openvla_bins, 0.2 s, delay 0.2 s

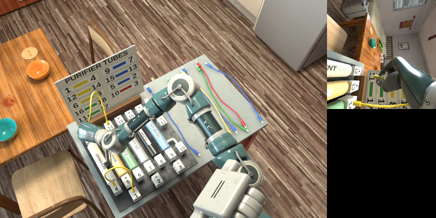R -313 85 1265, -16 -25 96, -98 -5 -17, 0, tips 16 37 124, 16 58 125, 7 45 62, -10 43 56, -22 42 51. Base. Camera 2092, -1 -50 -87

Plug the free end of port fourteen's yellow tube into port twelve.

119 131 137 144 148 141 0 128 128 128 128 128 128 128 128 128 128 128 128 128 128 128 128 128 128
